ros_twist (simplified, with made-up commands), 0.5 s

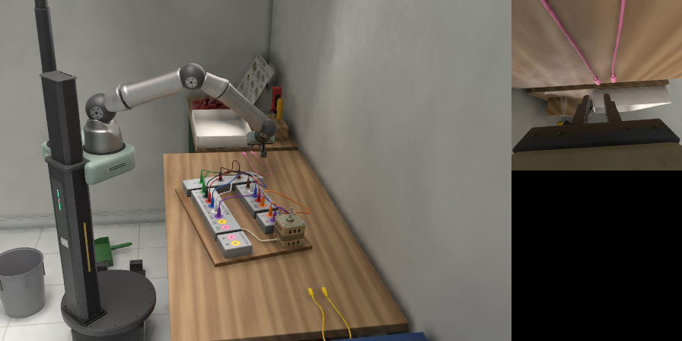R 573 -351 925, 47 60 -64, -79 62 0, 26. Base. Camera -1100 -1624 1805, 72 54 -43, 62 -78 5

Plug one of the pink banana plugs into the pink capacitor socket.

twist: {linear: {x: 0.027, y: 0.039, z: -0.087}, angular: {x: 0.00, y: 0.00, z: 0.00}}
gripper: {position: 0.026}
cmd_vel: {linear: {x: 0.000, y: 0.000}, angular: {z: 0.000}}
